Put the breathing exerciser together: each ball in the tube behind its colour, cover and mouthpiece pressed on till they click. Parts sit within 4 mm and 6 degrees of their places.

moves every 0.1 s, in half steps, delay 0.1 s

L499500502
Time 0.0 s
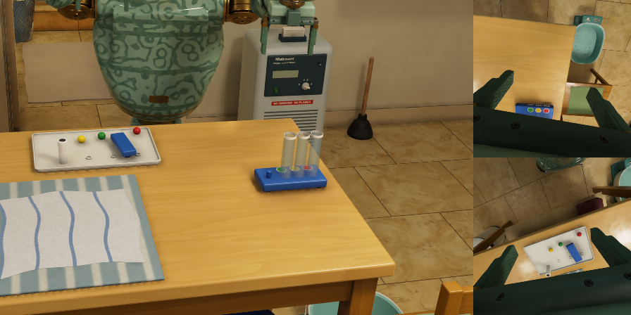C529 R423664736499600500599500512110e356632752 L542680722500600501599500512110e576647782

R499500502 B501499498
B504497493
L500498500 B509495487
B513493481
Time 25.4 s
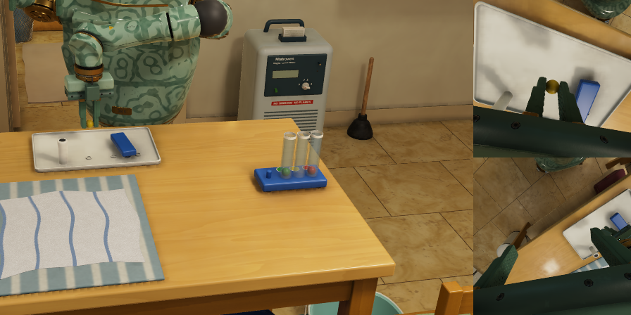C529 R384664723500600501599500486110e323632755 L426721685499600499593501537019e498651703

L603476476
L603480476
L603480476
L604480474
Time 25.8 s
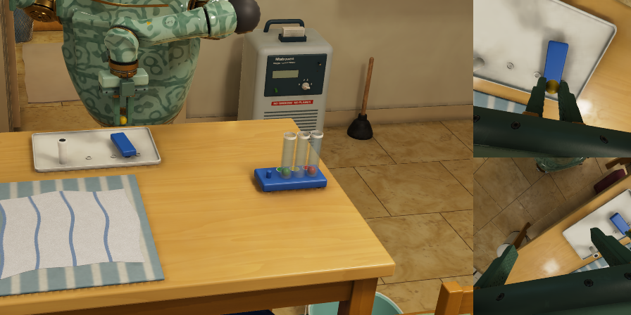C529 R384664722500600501599500486110e323632755 L448716680499600499593501537019e517651708

L604478474
L603478476
L605480477
L606480475
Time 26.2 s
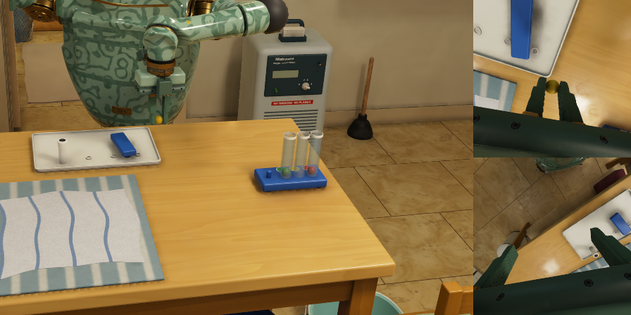C529 R384664722500600501599500486110e323632755 L470711675499600499593501537019e533652715

L604478474
L602478475
L603478476
L604480474
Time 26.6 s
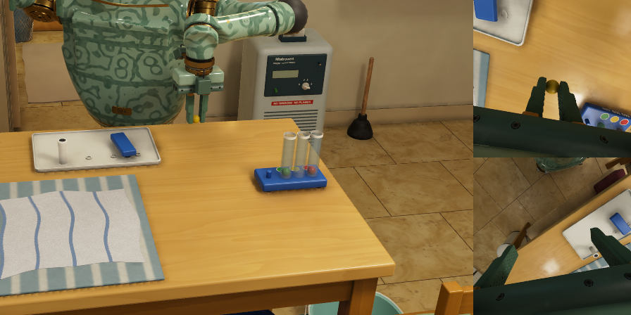C529 R384664722500600501599500486110e323632755 L493707669499600500593501537019e544655723

L604480474
L603478476
L603476476
L603478476
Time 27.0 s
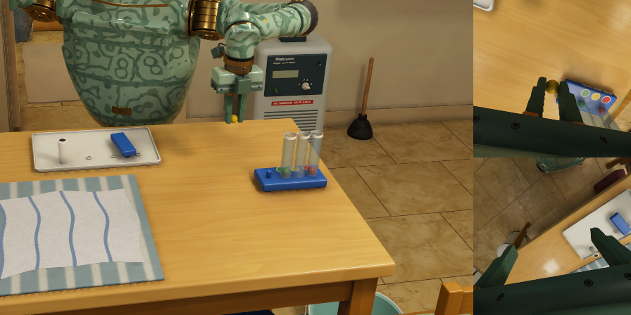C529 R384664722500600501599500486110e323632755 L515702664499600500593501537019e549657728

L602478475
L603478473
L600482474
L591500478
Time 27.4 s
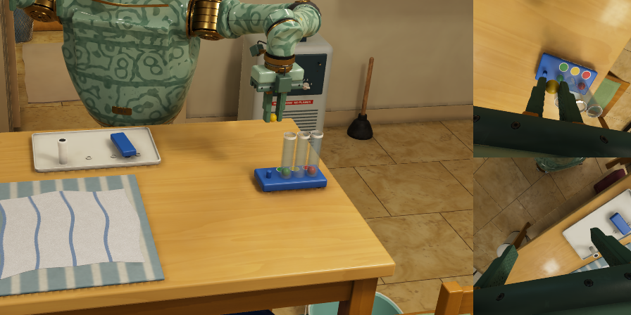C529 R384664722500600501599500486110e323632755 L537698658499600500593501537019e550658728

L574518482
L544528488
L516528495
L503516499
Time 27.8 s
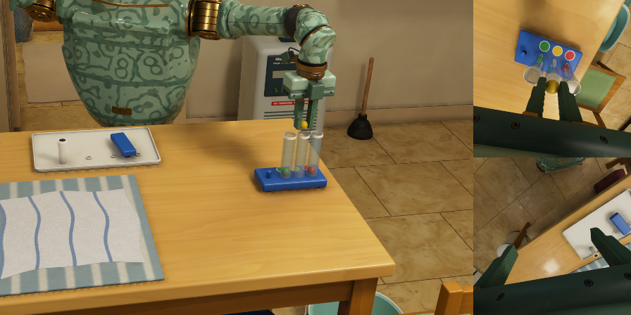C529 R384664722500600501599500486110e323632755 L550702655499600500593501537019e549661726

L500504500
hold
hold
L499498502500500500531
hold
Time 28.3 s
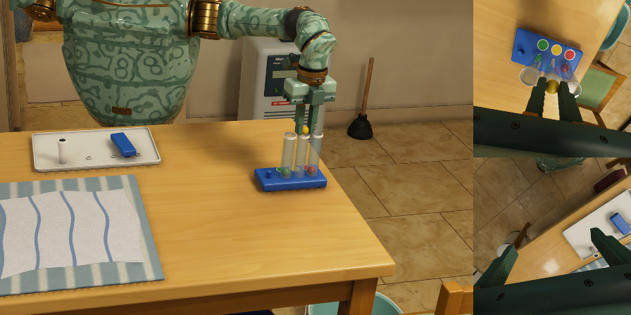C529 R384664722500600501599500486110e323632755 L550703655499600500593501537019e550661726

hold
L500500500
hold
hold
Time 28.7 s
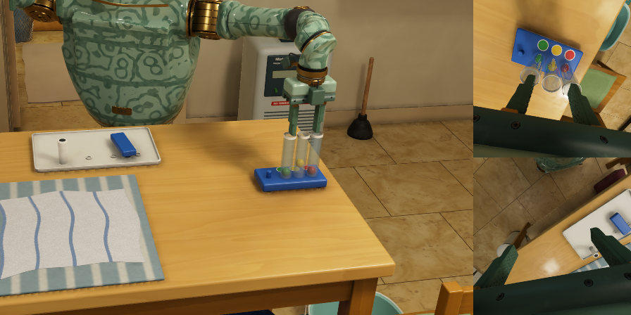C529 R384664722500600501599500486110e323632755 L550703655499600500593501537050e550661726

hold
hold
hold
hold
L499486502
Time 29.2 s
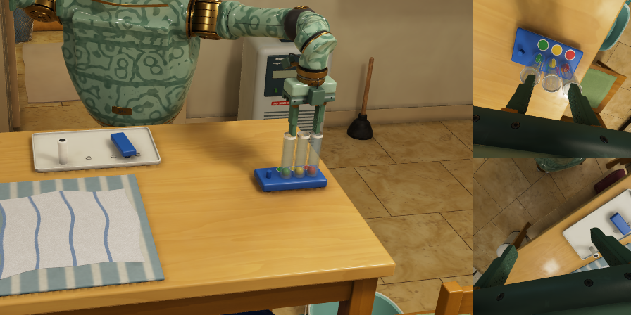C529 R384664722500600501599500486110e323632755 L550703655499600500593501537050e550661726

L491474504501500498500
L464472512
L433480517
L414494522500498500500
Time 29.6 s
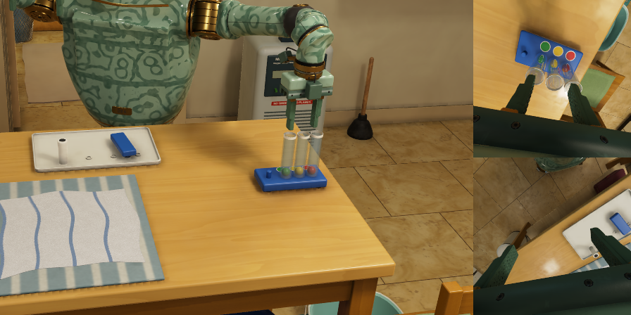C529 R384664722500600501599500486110e323632755 L545699656500600500593500537050e550659727

L400506526
L396512529500498500500
L396514529
L395512528501498503500
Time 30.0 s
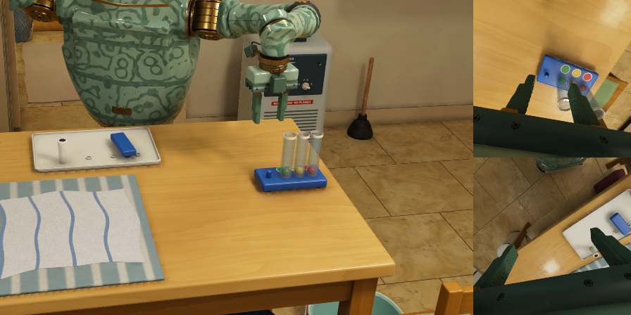C529 R384664722500600501599501486110e323632755 L524700662501600500592499538050e550658728

L395512528501498503500
L395512528
L395514528500498500500
L393514527
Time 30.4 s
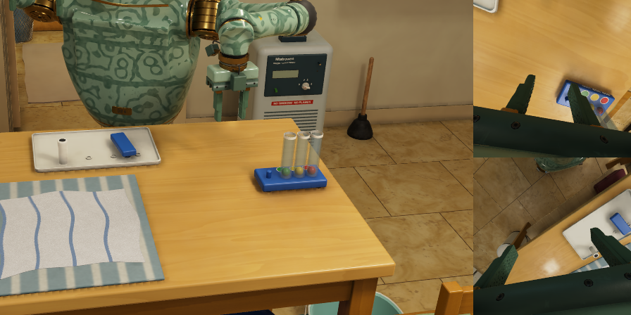C529 R384664722500600501599501486110e323632755 L504702666501600500592499539050e546656725

L395514528501498503500
L395512528501498503500
L395512528
L393512527
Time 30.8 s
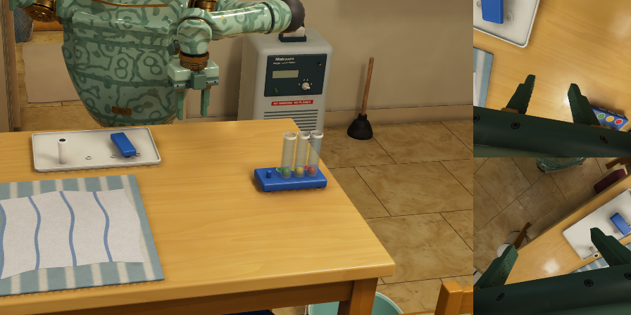C529 R384664722500600501599501486110e323632755 L479706673501600500591499541050e534651716

L396512526501498503500
L396512526
L397514527499498502500
L408524524
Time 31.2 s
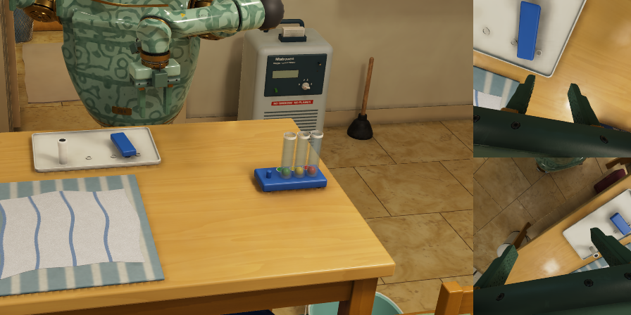C529 R384664722500600501599501486110e323632755 L456709678501600500591499542050e519648709

L425532519
L455532511
L484528505
L497516501
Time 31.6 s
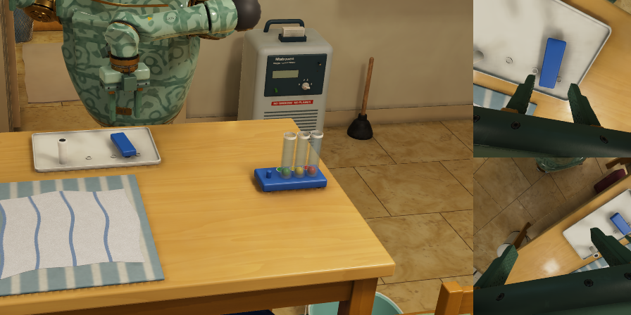C529 R384664722500600501599500486110e323632755 L443715682501600500591500542050e510650706

hold
L499500502500498500500
hold
hold
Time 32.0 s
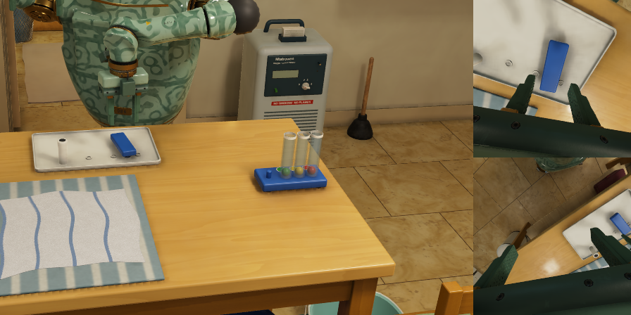C529 R384664722500600501599500486110e323632755 L443717682501600500590500543050e510651705

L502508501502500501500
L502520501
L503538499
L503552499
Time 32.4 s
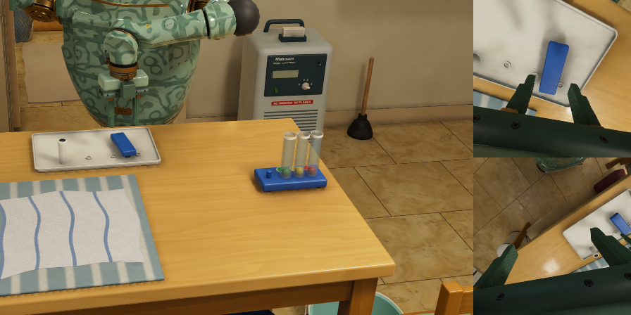C529 R384664722500600501599500486110e323632755 L443720682500600500590500543050e510653705

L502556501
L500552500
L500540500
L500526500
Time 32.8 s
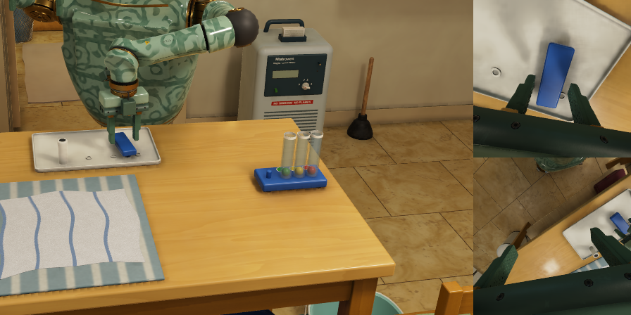C529 R384664722500600501599500486110e323632755 L443732681500600501590499543050e510660703

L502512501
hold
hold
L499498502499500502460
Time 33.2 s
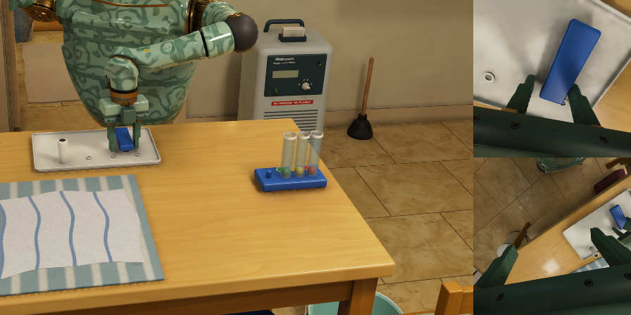C529 R384664722500600501599500486110e323632755 L443734681500600500590500543050e510661702

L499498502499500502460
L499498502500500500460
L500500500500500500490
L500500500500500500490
